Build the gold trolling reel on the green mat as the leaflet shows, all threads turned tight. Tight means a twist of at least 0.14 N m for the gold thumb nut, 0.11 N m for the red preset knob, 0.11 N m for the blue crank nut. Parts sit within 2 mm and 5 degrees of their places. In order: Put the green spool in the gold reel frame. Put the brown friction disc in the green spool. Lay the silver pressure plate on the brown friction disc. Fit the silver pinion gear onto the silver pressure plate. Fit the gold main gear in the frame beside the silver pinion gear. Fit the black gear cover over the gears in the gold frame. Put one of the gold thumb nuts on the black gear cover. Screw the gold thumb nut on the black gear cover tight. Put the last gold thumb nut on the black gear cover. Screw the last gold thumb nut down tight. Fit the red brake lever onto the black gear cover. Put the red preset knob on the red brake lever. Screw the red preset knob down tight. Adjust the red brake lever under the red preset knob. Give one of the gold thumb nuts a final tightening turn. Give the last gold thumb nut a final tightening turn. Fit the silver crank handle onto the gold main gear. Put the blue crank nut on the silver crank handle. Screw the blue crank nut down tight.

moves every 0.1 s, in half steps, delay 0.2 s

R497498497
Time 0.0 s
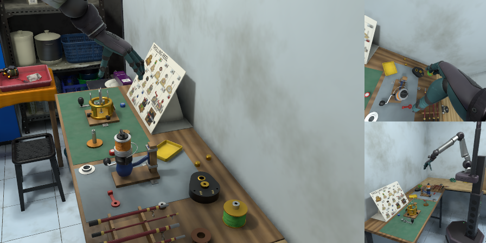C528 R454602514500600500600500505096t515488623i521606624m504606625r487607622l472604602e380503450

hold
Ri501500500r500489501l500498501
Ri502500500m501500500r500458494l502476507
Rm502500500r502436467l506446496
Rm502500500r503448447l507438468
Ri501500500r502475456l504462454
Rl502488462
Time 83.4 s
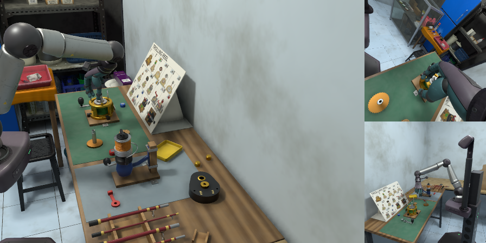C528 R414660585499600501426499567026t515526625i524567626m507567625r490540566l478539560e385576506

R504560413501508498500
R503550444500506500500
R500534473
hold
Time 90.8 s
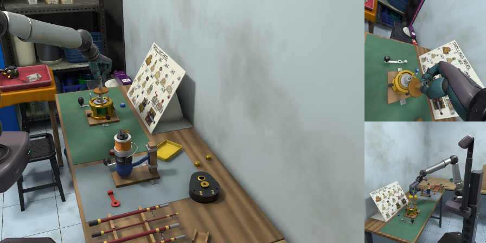C528 R415648613503600504529496596006t514535624i523556626m506557625r490543556l478542551e362567515

R499552497
R499554497
R499544497
R499530497
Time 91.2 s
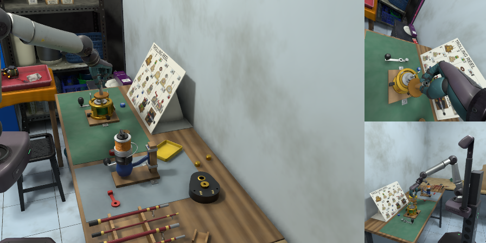C528 R415656613503600504529496596006t514535624i524556626m506557625r490543556l478542550e365568517

R499520497
R499512497
R499508497
hold
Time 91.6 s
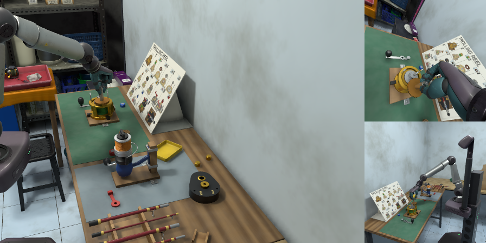C528 R415661613503600504529496596006t514536624i524556626m506557625r490543556l478542550e368569517

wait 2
Rt501509497i499494498m500496498
Rt500499500i500499500m500499500
Rt500498500i500502500m500502500
Rt500496500i500504500m500504500
Rt500494500i500510500m500507500r500499502l500499501
Ri500509499m500507500r500500504l501498505
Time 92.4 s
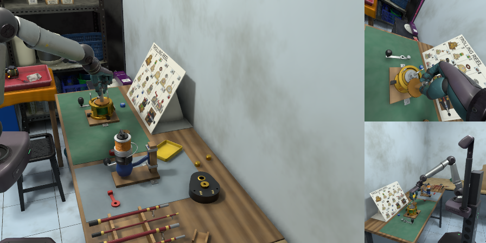C528 R415662613503600504529496596011t514533625i524558626m506559625r490543556l478542550e368569518

Rt501498500i500505499m500504500r500499504l500499504
Ri500500499m500501500r501497504l501498504
Ri500498500r500498504l501499504
Rr500499504l501499504
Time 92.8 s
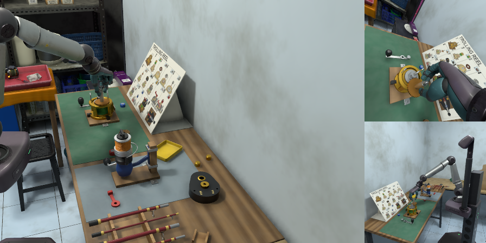C528 R415662613503600504529496596022t515529625i524566625m506565625r490542561l478540555e368569518

Rr500501503l500501503
Rr500500502l500500502
Rr500500502
hold
R496488499
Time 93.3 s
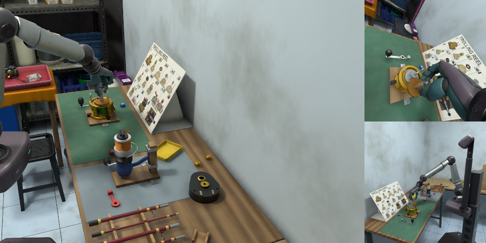C528 R415662613503600504529496596020t515529624i524564625m506565625r490541566l479539559e368569518

R497466497
R506438489500504500500t500493500i500507500m500507500
R519414474500508500500
R543420449500520500500i500506500
R569448419498534499500t500497500
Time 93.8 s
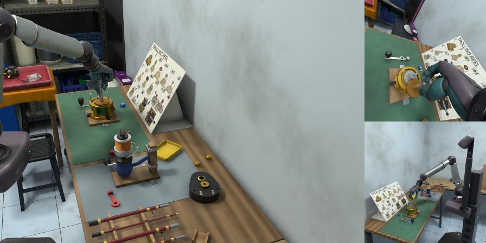C528 R416655612503600504530496595027t515526625i524568625m506568625r490541566l479539560e363567516

R592486395497548501500
R604510384499554502500
R605524380500556500500
R605528380500554500500
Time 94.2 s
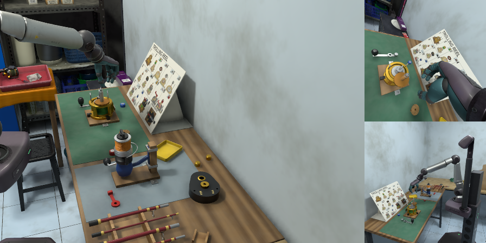C528 R428647598503600502550497587035t515522625i524571625m506572626r490541566l479539560e357565513

R605528380498554499500
R605528380500554500500
R605528380500554500500
R602528381500554500500
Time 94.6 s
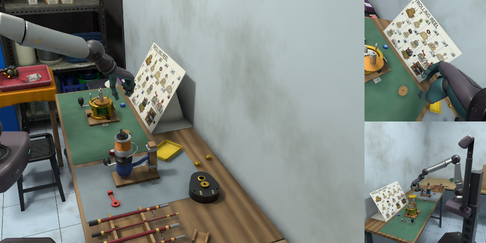C528 R448652577503600501576497565035t515522625i524571625m506572626r490541566l479539560e359566512

R604528382498554499500
R604528382498556499500
R605528380498556499500
R604528382500556500500
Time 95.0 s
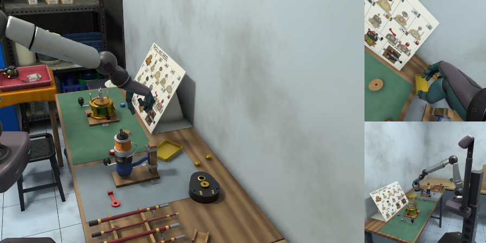C528 R467657556502600500593498536035t515522625i524571625m506572626r490541566l479539560e368568514

R604528382500554500500
R604528382500554500500
R605528380500554500500
R604528382500554500500
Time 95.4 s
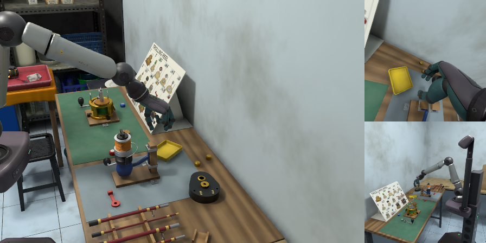C528 R486663535501600500600499503035t515522625i524571625m506572626r490541566l479539560e380574518

R604528382500554500500
R604528384500554500500
R597526390500552500500
R587524402500546500500
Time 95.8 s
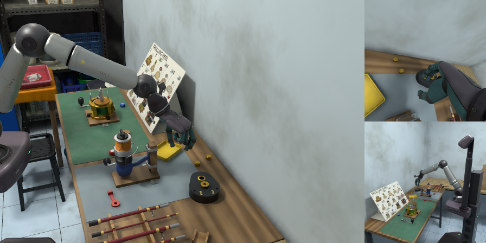C528 R505668514500600500595500469035t515522625i524571625m506572626r490541566l479539560e397585520

R569524421499536497500
R544528447499526497500
R522526471499516497500
R508516488
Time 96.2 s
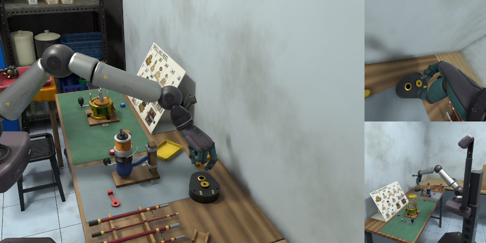C528 R520673497500600500584500445035t515522625i524571625m506572626r490541566l479539560e410599519

hold
hold
hold
hold
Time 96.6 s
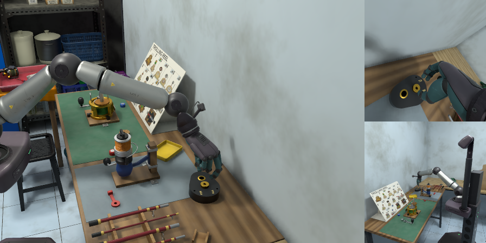C528 R522676495501600499581499441035t515522625i524571625m506572626r490541566l479539560e412602520

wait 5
R496518499502500501500
R493536496
R493550496
R495550496502500501500t500506500i500495500m500495500
R496542499
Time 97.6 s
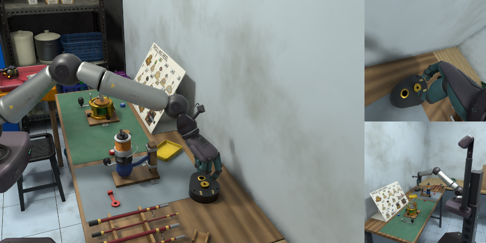C528 R521680495500600500581500441035t515522625i524571625m506572626r490541566l479539560e413603520

R496530499t500506500i500495500m500495500
R498514499500500500500t500505500i500495500m500494500
Rt500500499i500495500m500495500
Rt500499500i500497500m500499500
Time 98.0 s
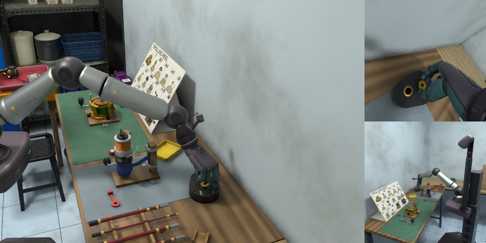C528 R521687494500600501581500441024t515527625i524566625m506567626r490541566l479539560e414605520

Rt501511497i499496499m500496498r500500499l500501499
Rt502523493i498492497m500492496r500500497l501500498
Rt503531488i498488495m500488494l501500497
Rt502525491i498489496m499489495r500500497l501501497
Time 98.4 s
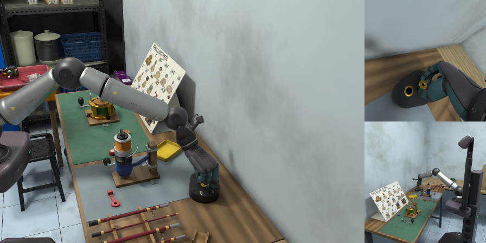C528 R521687495500600500581500441020t515529624i524564626m506564625r490541565l479539559e414605520

Rt501519494i499492497m499491496r500500497l501501497
Rr500500497
Rt501518494r500500497l500500498
Rr500500497l500500498
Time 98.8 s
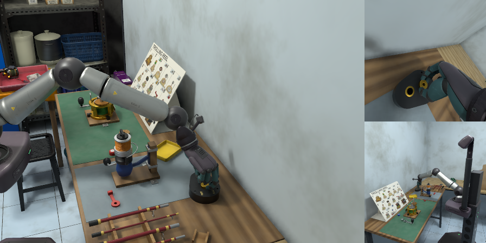C528 R521687494500600500581500441019t515530624i524563625m506564625r490541561l479540555e414605520

R498494499
R496476501500498500500r500501497l500501498
R492454506500492500500
R472442529500474500500
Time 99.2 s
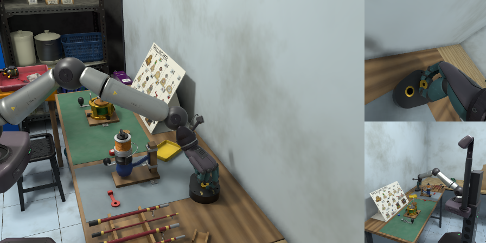C528 R521687495500600500581501441019t515530624i524563625m506565625r490541558l479540553e414605520

R449440555500454500500
R429446580500440500500t501521493i498490497m500489496r499501499l500501499
R421452591500434500500t502523492i498489497m500488495
R418458596500430500500t502526490i498488496m500487494
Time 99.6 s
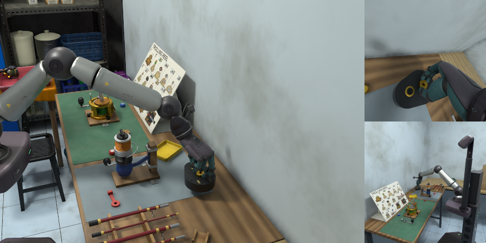C528 R514677503500600500592500461019t515530624i524563625m506564625r490542557l478541552e405592517

R418460596502430501500r500501499
R416458595502430501500
R416458595502430501500
R416458595502430501500
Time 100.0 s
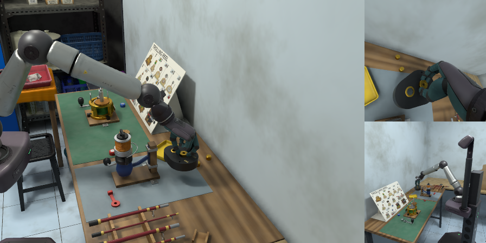C528 R499670520500600500600500503018t515530624i524563625m506564625r490543556l478542551e392581509

R418460596502430501500
R416460593502430501500
R414460593502430501500t502517493i499491497m500490497
R416460595502430501500t502509497i499493498
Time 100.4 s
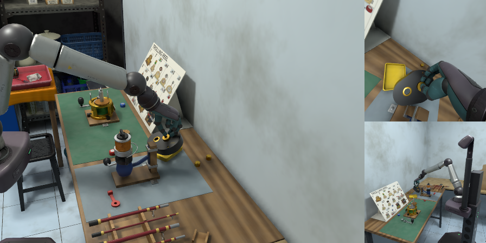C528 R485663537500600500589500545000t516548618i523556623m506554620r490543556l478542551e383576501

R419462592501432503500t499488507i501503503m501504505r500497510l501497509
R444474564501452503500t498490506i501502503m500502504
R471486531t499493505i501500502m500500503
Rt499502501i500496500m500496500
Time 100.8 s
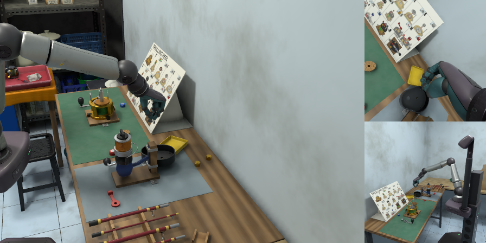C528 R471656553501600499565500576001t516541623i524558625m506556625r490540563l479539557e379575496

Rt500504500i500494500m500495500
R498498499500500500500i500494500
Rt501509497i499496498m500497498l500500499
Rt502520492i497491496m499491495r500501498l500500498
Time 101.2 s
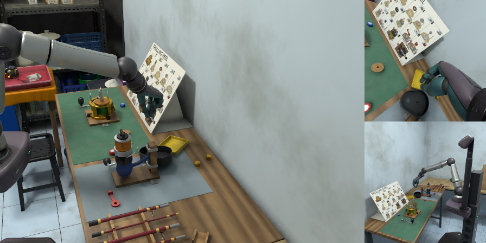C528 R470656554500600500563500578000t515542625i524553626m506552626r490540566l479539560e380575496

Rt503528487i497488494m499488493r500500497l501500497
Rt502517493i498492497m499492496r500500497l501501497
Rt501507498i499497499m499496499r500500497
Rt500501499i499500500m498500500r500500497l501500497
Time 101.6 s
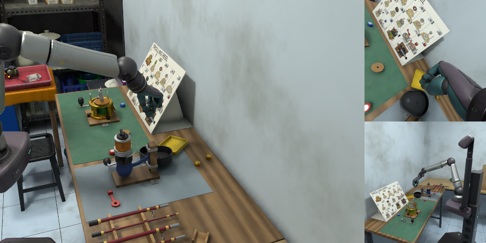C528 R470656554500600500563500578000t516546623i524552625m508551625r490540563l479539557e380575496

Rt500501499r500500497l500500498
Rr500501498
Rl500501499
Rl500501500
Rr500501500
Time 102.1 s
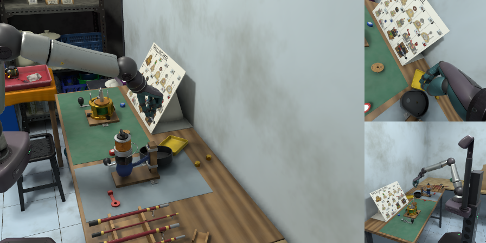C528 R470656554500600500563500578000t515544623i524553626m506552625r490541560l479540554e380575496

Rr500500501
Rr500500501
R495504496501512498500t500501500i500500499m500501500l500500501
R492516491501532496500t500493501i501506501m500507501r500500502l501499502
R487528489501552496500t500484501i502512500m500514501l501498503
R485532487502562494500t500481500i500514500m500515500r500500502l500498503
R485532487500564494500t500487500r500500502
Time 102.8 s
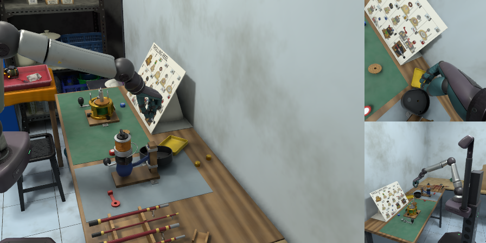C528 R469659553501600500574499567005t515538624i525558626m506558626r490541562l479539556e376572500

R487532488500564494500r500500502l500500502
R487532488502564494500r500500502e468488580
R487530488502564492500r500500502e474494578
R487530488502562492500e477498579
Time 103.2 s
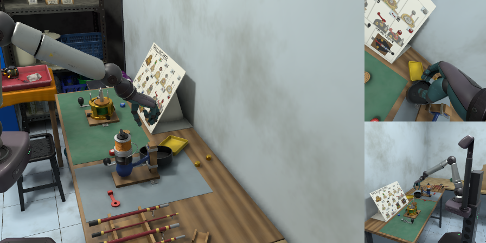C528 R467665551504600499594496533028t515525624i524568625m506568625r490541564l479538559e369569513

R487530489500562494500r500499501e482504584
R488532490500562494500
R488532490500564494500
R490532491500564494500
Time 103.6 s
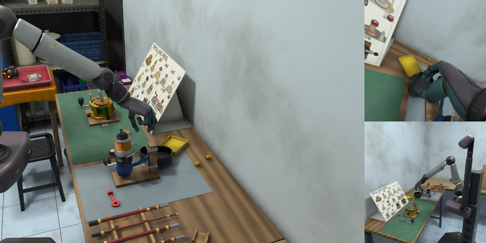C528 R465671549507600498600493495028t515525624i524568625m506568625r490540566l479539559e366569527

R492532491502566494500
R495536494502556494500
R497540495501536496500
R497536497
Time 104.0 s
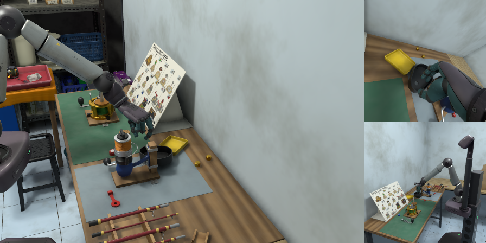C528 R464677548509599495590490458028t515525624i524568625m506568625r490540566l479539559e366573541

R497522497
hold
R498502499
hold
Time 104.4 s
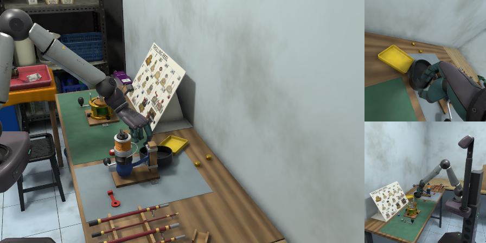C528 R464682548510599495587489452028t515525624i524568625m506568625r490540566l479539559e368576545

hold
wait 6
R499516497
R497534495
R497548495
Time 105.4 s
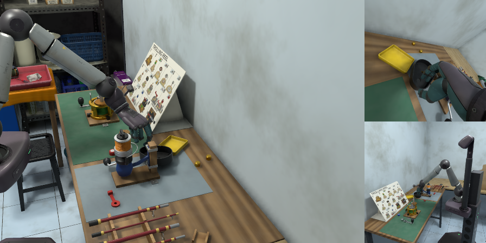C528 R464682548510599495587489452028t515525624i524568625m506568625r490540566l479539559e368576546

R497546497t500505500i500495500m501495500
R499538497
R499528497i500495500m500495500
R499516497t499504500i500495500m500495500
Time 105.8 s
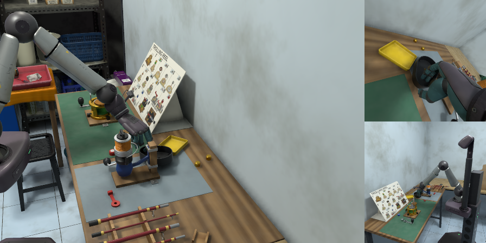C528 R464690548510599495587489452024t515527624i524566625m506566625r490540566l479539559e371580551

R499506497499502497500t499504500i500495500m500495500
Ri500495500m500495500
R498498499t500504500i500495500m500495500
R498498499500500500500t500504500i500495500m500495500
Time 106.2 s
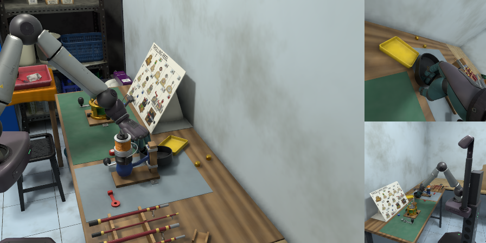C528 R464693547510599494587488452012t515532624i524560625m507560625r490540566l479539559e372582554

Rt500504500i499494500m500495500
Rt500504500i499494500m500495500
Rt500501500i500497500m500498500
Rt501509497i499496498m499496498r500500499
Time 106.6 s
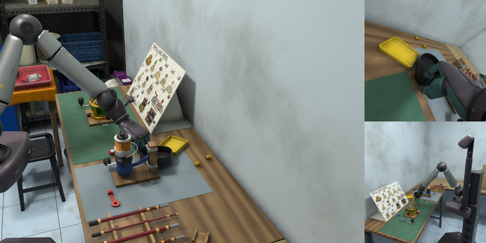C528 R464693548510599494587488452003t515536624i524554626m507554625r490540566l479539559e372582554

Rt502519492i498492496m499493495r500500497l500501498
Rt503526488i497489494m499490493l501500497
Rt503524490r500500497l501501497
Ri497488495m499489494r500500497l501501497
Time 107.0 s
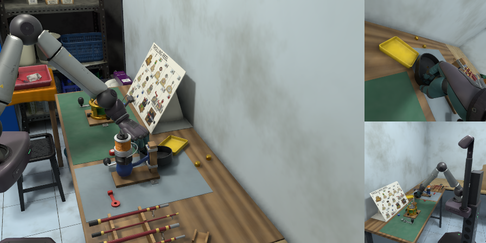C528 R464693548510599494587488452000t515538624i524552625m506553625r490540564l479539558e372582554

Rr500500497
Rt502516494i498491497m499492497r500500497l500500498
R499496497i497491496r500500497l500500498
R499490497t503518493i497490496m499491496l500500498
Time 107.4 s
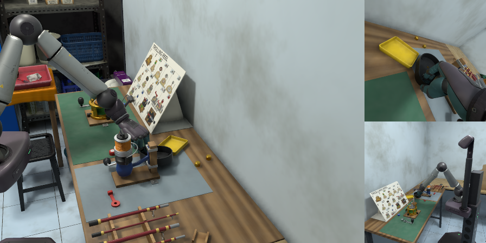C528 R464693548510599494587488452000t515539624i524552625m507553624r490540560l479540555e372582554

R499480497r500501498l500501498
R498468499
R498458499l500501499
R498452499r499501499l500501499
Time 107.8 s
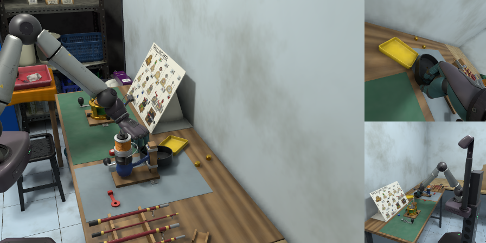C528 R464691548510599494587488452000t515539624i524552625m507553625r491540558l479540552e371580552

R497448497
R499448497t503519492i497489495m499490494r499501499
R499452497t503521491i497488494m499488493r500502499
R499468497t503524489i497486493m498487492
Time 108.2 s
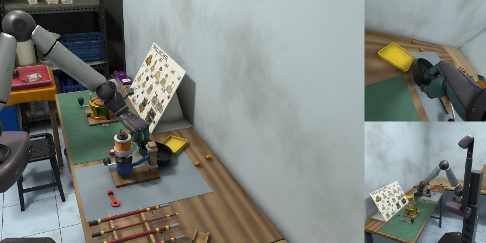C528 R464683548510599494587488452000t515539624i524553626m507553626r490541557l478542551e368576546

Rt503525489m497486492
Ri496486494
Rt504525489
hold
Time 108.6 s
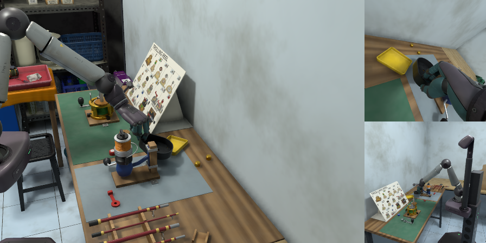C528 R464678548510599494587488452000t515539623i526552625m507553626r490543556l478542551e366574544

hold
R496494501502500501500
R493492502503500503500
R491488503504500508500
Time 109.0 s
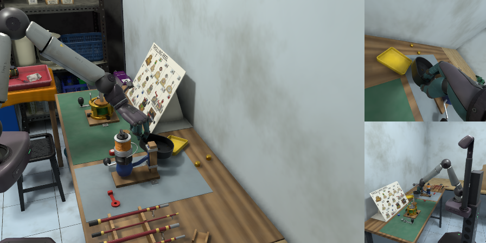C528 R464678548510599494587488452000t515540623i525552625m509553626r490543556l478542551e366574544

R486484506507500513500t505524489m496485491
R481478509509500518500
R476472511512500521500
R471470514514500523500
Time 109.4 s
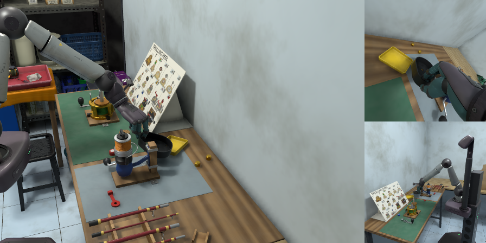C528 R462676549505600497587495451000t515540623i525552625m506554626r490543556l478542551e366572539

R467468517514500528500
R462466520518500531500
R460464521519500533500
R457464524522500536500
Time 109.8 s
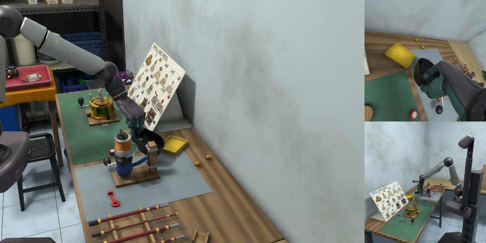C528 R456671552489599505587512452000t514539624i525553625m503552625r490543556l478542551e365570532

R454466525523500541500t506526489i495485493m502487492
R452470527524500543500
R450472526524500543500
R447476527524500543500
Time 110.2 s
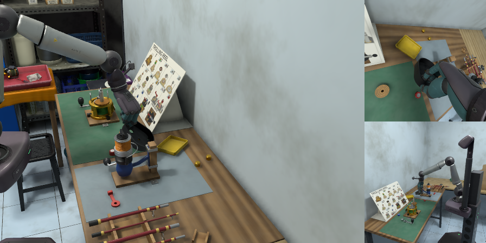C528 R448665557467593518581538455000t514539624i524553625m503552625r490543556l478542551e366569528

R447480527524500543500
R445486529525500546500
R445490529527500546500
R445494529527500548500
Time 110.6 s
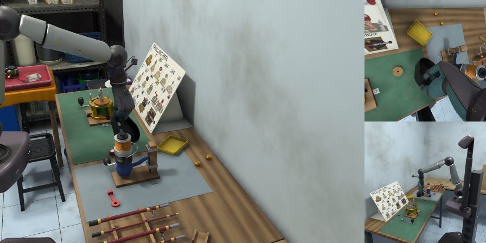C528 R438661563444577531567564462000t514539624i524553625m503552625r490543556l478542551e370570526

R445496529525500546500t505525489
R445500529524500545500
R445502529524500543500
R447506529524500543500
